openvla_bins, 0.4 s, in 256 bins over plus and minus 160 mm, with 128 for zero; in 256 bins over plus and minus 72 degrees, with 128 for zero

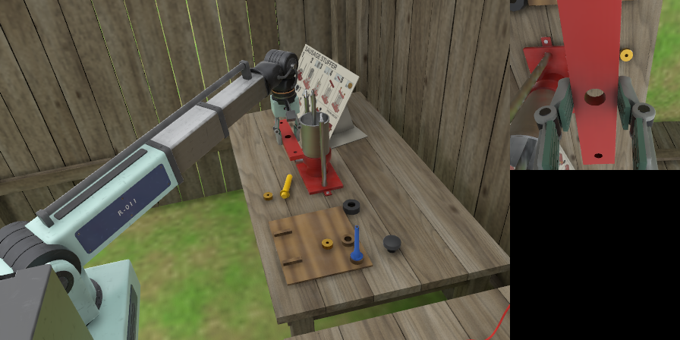R 97 -96 1296, 12 81 58, -98 20 -6, 40. Base. Camera 936, -13 -81 -57

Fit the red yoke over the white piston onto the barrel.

142 57 145 128 128 128 79 128 128 128
